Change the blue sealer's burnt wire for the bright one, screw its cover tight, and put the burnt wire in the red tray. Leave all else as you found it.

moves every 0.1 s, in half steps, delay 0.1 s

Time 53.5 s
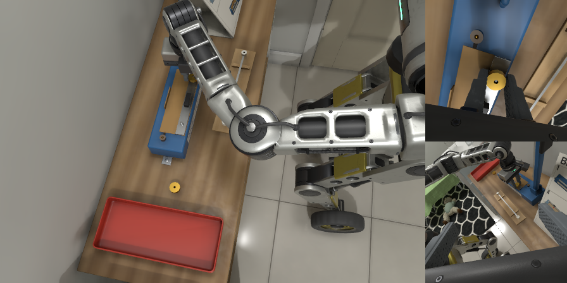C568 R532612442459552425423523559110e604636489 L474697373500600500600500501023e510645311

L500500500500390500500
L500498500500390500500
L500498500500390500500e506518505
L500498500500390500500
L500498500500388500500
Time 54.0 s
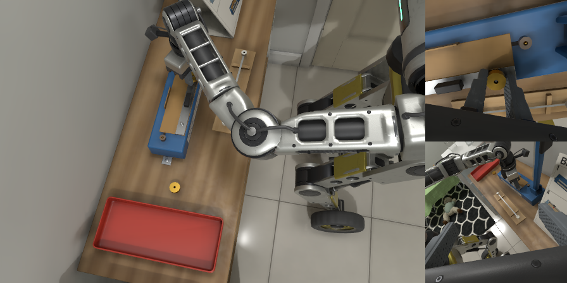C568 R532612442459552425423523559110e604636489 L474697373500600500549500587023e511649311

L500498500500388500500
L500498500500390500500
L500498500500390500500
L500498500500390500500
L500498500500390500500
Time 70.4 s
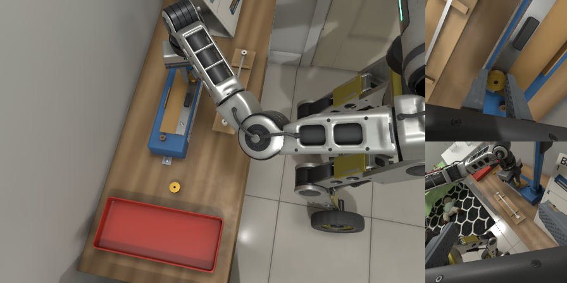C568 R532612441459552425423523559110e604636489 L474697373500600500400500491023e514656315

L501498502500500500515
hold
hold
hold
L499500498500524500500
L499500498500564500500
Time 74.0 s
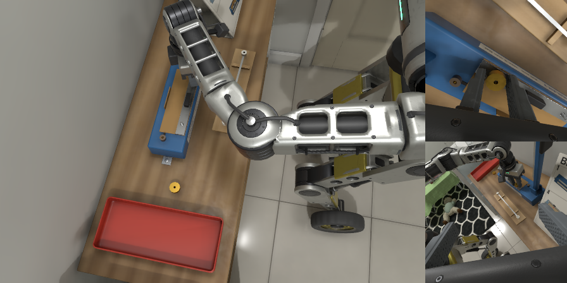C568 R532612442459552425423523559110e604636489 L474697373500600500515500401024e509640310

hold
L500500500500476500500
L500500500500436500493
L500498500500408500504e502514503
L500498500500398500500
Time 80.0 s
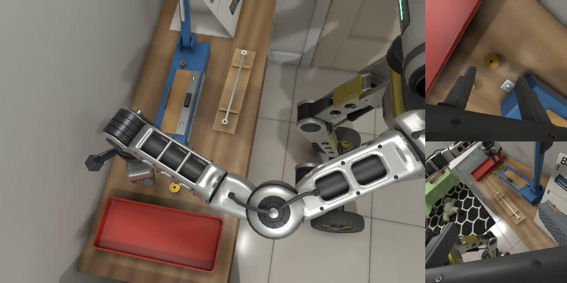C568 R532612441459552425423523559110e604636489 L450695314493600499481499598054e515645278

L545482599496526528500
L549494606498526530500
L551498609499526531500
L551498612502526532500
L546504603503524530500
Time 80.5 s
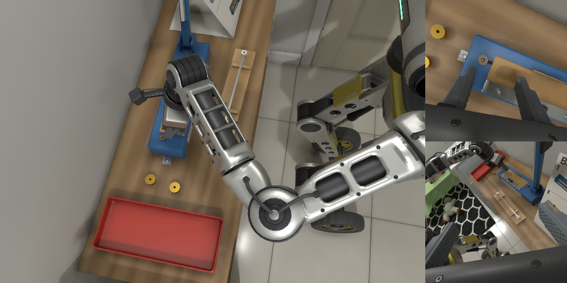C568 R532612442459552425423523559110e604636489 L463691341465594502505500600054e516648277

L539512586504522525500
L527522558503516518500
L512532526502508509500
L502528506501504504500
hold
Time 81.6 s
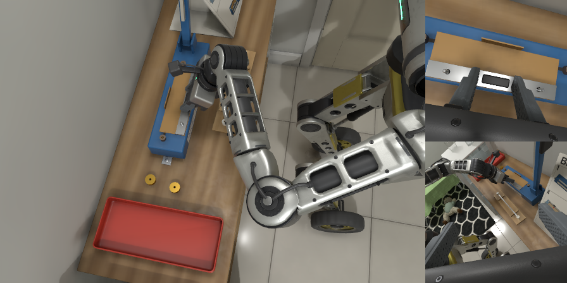C568 R532612442459552425423523559110e604636489 L470697357450586510520500598035e517654282

hold
L500498500
L500488500500500500495
L500476500
L500464500
L505460504
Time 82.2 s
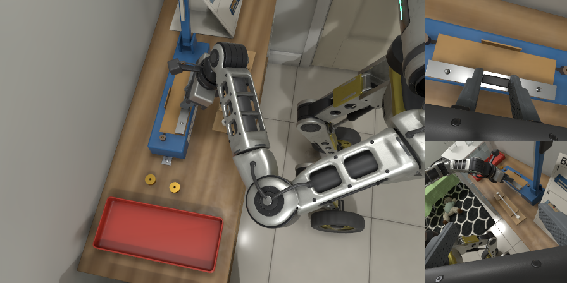C568 R532612442459552425423523559110e604636489 L470694357450586510520500598035e516653282

L537474522
L567500542
L559544538
L535578523
L517584509
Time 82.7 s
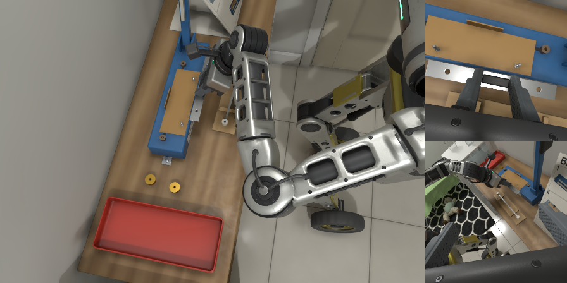C568 R532612442459552425423523559110e604636489 L481693364450586510520500598035e516655287

L507570502
L500550500
L500532500
L500514500
hold
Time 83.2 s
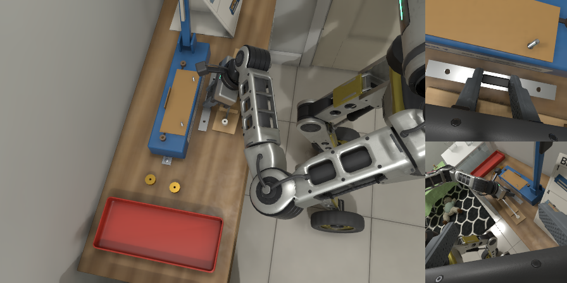C568 R532612442459552425423523559110e604636489 L483710365450586510520500598035e519662288

hold
L500502500500500500519
hold
hold
hold
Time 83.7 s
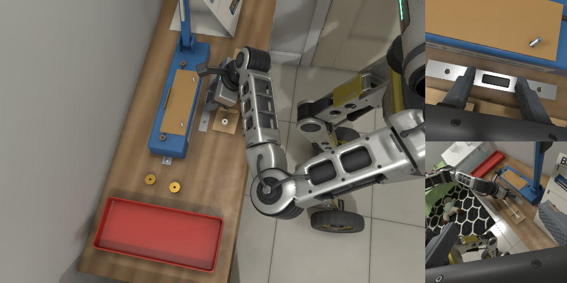C568 R532613442459552425423523559110e604636489 L483710365450586510520500598054e519663288

L500494500
L500470500500504500500
L497444500500510500500
L487424500500530500500
L472416499499552498500
L458438497499572498500
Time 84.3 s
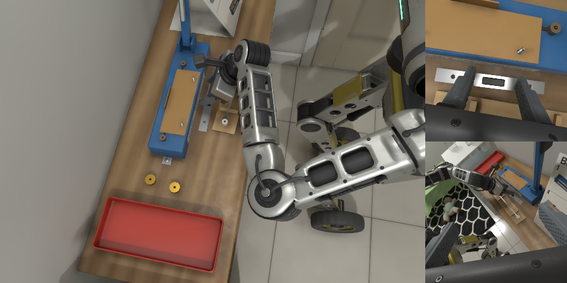C568 R532613442459552425423523559110e604636489 L482699365451586516531500595054e517657285

L451468495502584499500e501452449
L451488492502584499500e500462464
L456496491500578500500
L458500492501574502500
L458500492501572502500
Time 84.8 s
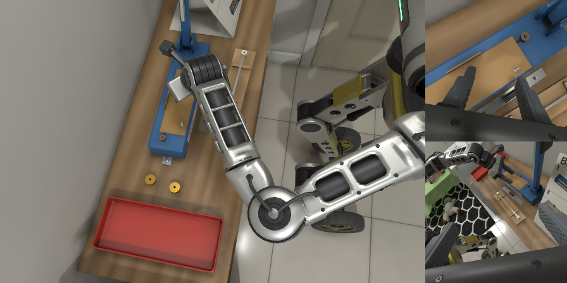C568 R532612442459552425423523559110e604636489 L468690363478586545589500545054e516645276

L460502490500572500500
L463512491500570500500
L470526490501564502500
L484534492501542502500
L495532496498518501500
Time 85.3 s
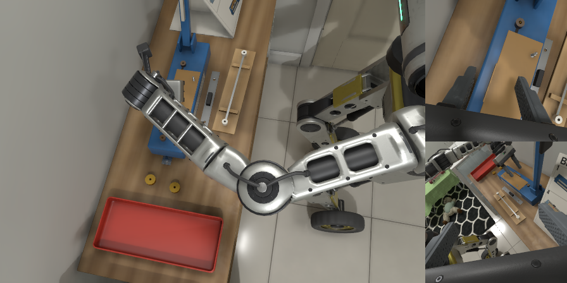C568 R532612442459552425423523559110e604636489 L459693361506586551599499488054e512645288

L499522498
hold
hold
hold
L500500500500500500497
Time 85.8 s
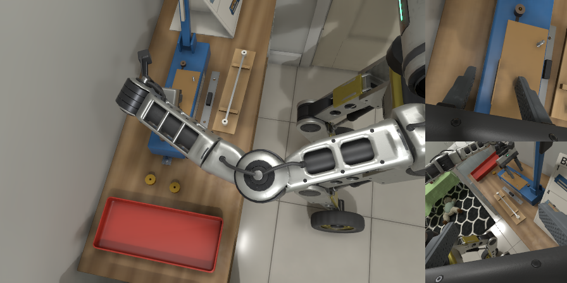C568 R532612442459552425423523559110e604636489 L458698361510586550598500481054e511647292

hold
L500500500500500500497
L500500500500500500497
L500500500500500500497
L500500500500500500497
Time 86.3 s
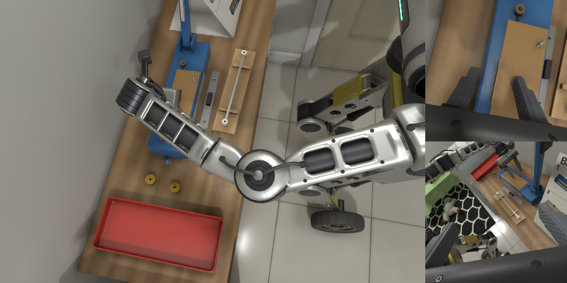C568 R532612442459552425423523559110e604636489 L458698361510586550598500480047e511647292

L500500500500500500497
L500500500500500500497
L500500500500500500497
L500500500500500500497
L500500500500500500497
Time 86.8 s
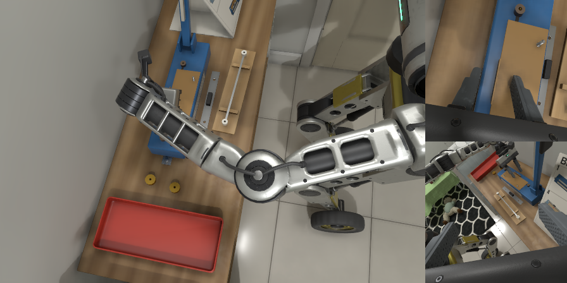C568 R532612442459552425423523559110e604636489 L458698361510586550598500480039e511647292

L500500500500500500497
L500500500500500500497
L500500500500500500497
L500500500500500500497
L500500500500500500497
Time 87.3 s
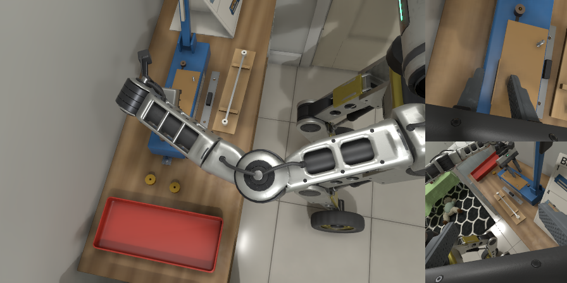C568 R532612442459552425423523559110e604636489 L458698361510586550598500480032e511647292

L500500500500500500497
L500500500500500500497
L500500500500500500497
L500500500500500500497
L500500500500500500497
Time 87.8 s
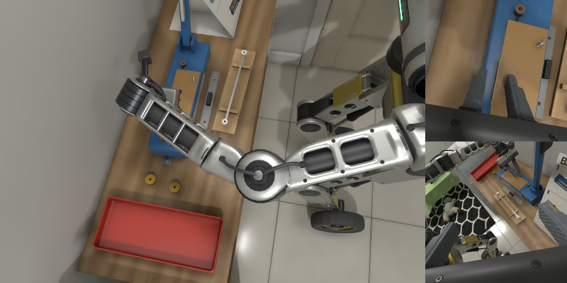C568 R532612442459552425423523559110e604636489 L458698361510586550598500480024e511647292

L500500500500500500497
L500500500500500500497
L500500500500500500497
L500500500500500500497
L500500500500500500497
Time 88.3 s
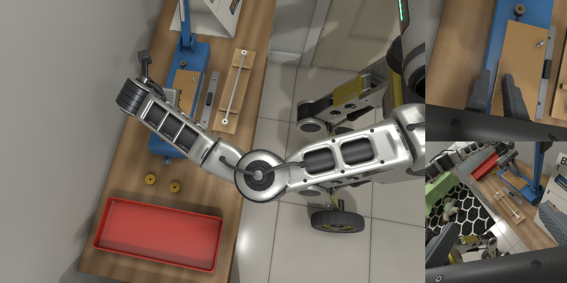C568 R532612442459552425423523559110e604636489 L458698361510586550598500480017e511647292

L500500500500500500497
L500500500500500500497
L500500500500500500497
L500500500500500500497
L500500500500500500497
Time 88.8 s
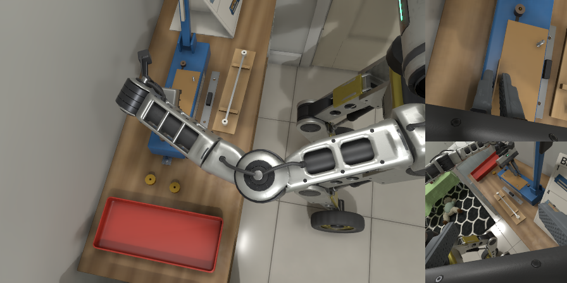C568 R532612442459552425423523559110e604636489 L458698361510586550598500480009e511647292

hold
L500500500500500500497
hold
L500492500
L500480500
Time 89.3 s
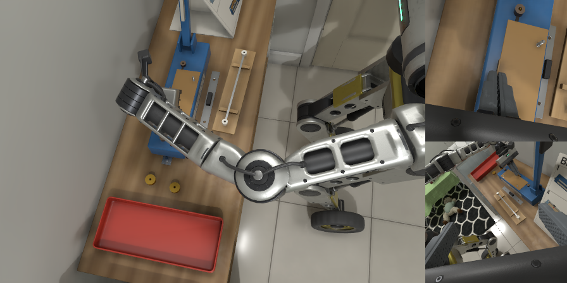C568 R532612442459552425423523559110e604636489 L458698361510586550598500480001e511647292

L500466500
L500454500
L514458472
L537480424
L554498390
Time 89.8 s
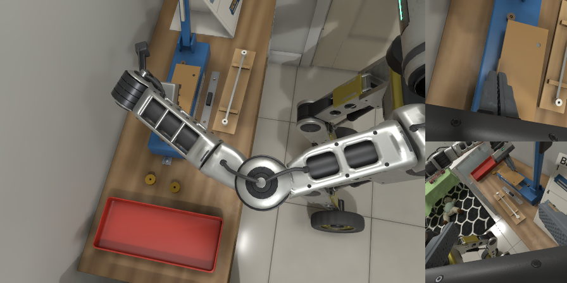C568 R532613442459552425423523559110e604636489 L461688356510586549598500480001e511643287

L558502385
L556502389
L554504390
L550524401
L540556421
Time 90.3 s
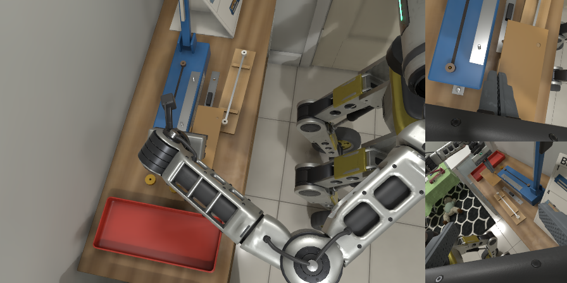C568 R532612441459552425423523559110e604636489 L477690323509586550598500481001e530644254

L525580451
L511586479
L502572496
L501548502
L500526500
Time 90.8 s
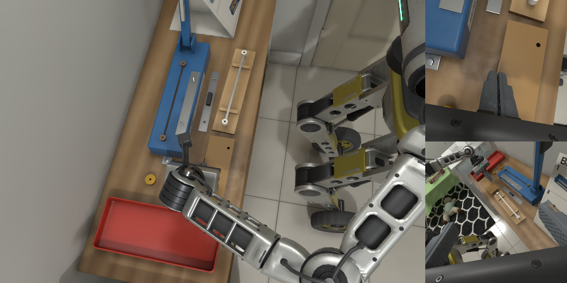C568 R532612442459552425423523559110e604636489 L480708317510586550598500480001e535649252

L500512500
hold
L500502500
hold
L500502500500500500521
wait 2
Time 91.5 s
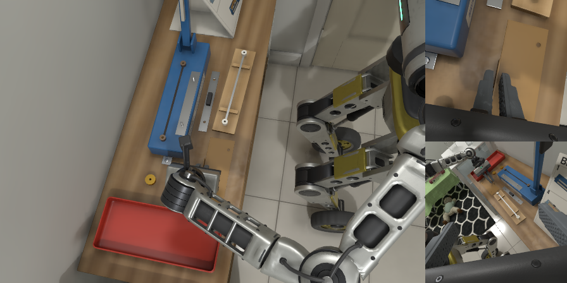C568 R532613442459552425423523559110e604636489 L480711317510586550598500480022e535650252

hold
L500486500
L500460500
L496434505
L493414518
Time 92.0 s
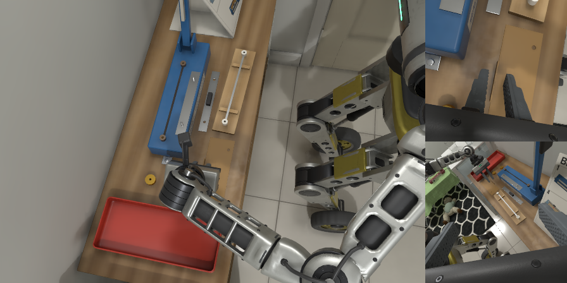C568 R532612442459552425423523559110e604636489 L480705317510586550598500480022e535649252

L483420543
L469448574502500499500
L460474596
L458490603e442498575
L459498604503500500500
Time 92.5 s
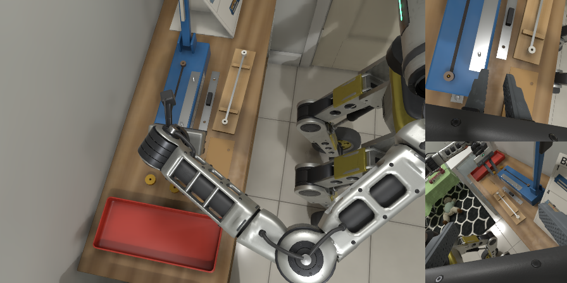C568 R532613442459552425423523559110e604636489 L473690335511586550598499480022e525645260

L459500604
L462504595
L467510578
L477518553
L490526523
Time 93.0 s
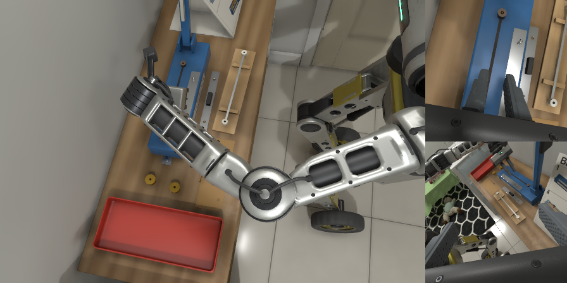C568 R532613442459552425423523559110e604636489 L463691360511585551598499480022e513645284

L498524504
L500512500501500502500
hold
hold
hold
L500508500500500500496
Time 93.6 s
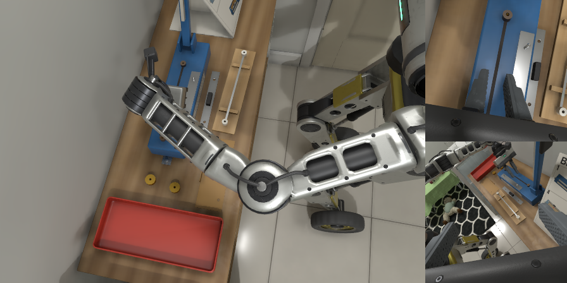C568 R532612442459552425423523559110e604636489 L462695361510585552598500480022e513647287

L500516500
L500520500
L500516500
L500508500
hold
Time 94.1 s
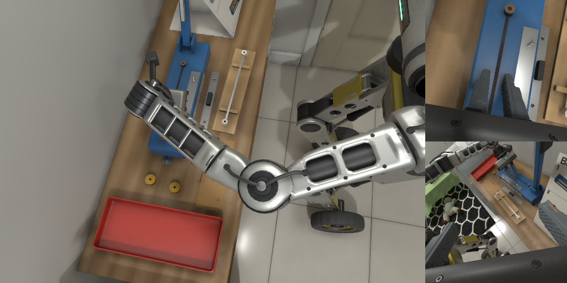C568 R532612442459552425423523559110e604636489 L462699361510585552598500480018e513649288

hold
L500504500500500500497
hold
L500504500500500500497
hold
L500504500500500500497
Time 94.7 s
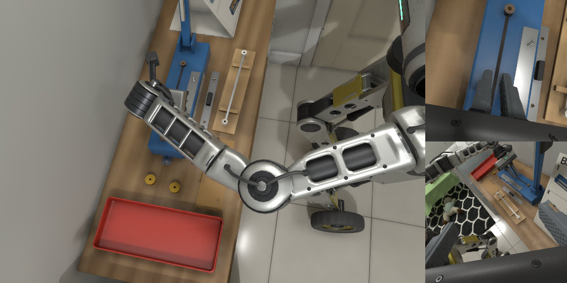C568 R532612442459552425423523559110e604636489 L462699361510585552598500480012e513649288

hold
L500504500500500500497
hold
hold
hold
L500502500499500498497
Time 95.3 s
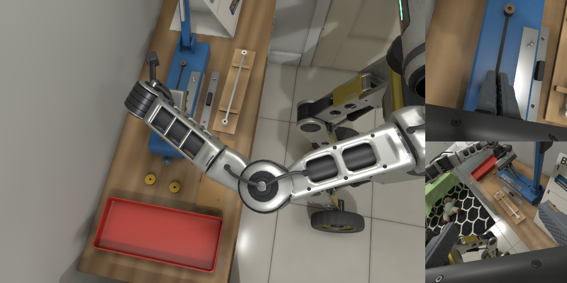C568 R532612442459552425423523559110e604636489 L462699361510585552598500480004e513649288

hold
L500494500
L502482499498500501506
L500466500
L500456500
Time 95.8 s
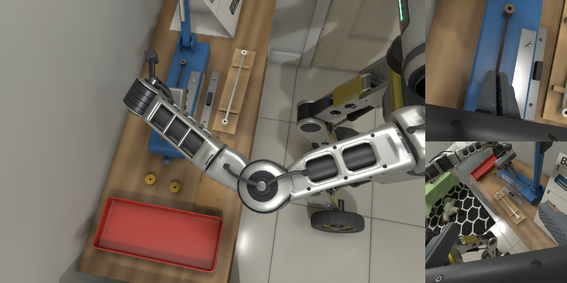C568 R532612442459552425423523559110e604636489 L462696361510585551598500480004e513648288

L500460500
L500480500
hold
hold
L500500500
L498496484500492500500
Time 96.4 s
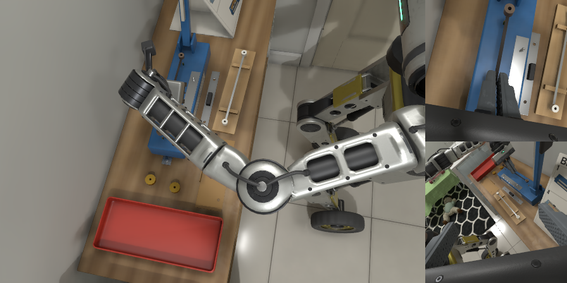C568 R532612442459552425423523559110e604636489 L462690361510585551598500480004e512645287

L496486455500478500500
L490484422502456499500
L486488393502436499500
L485494375500424500500
L485498368500418500500
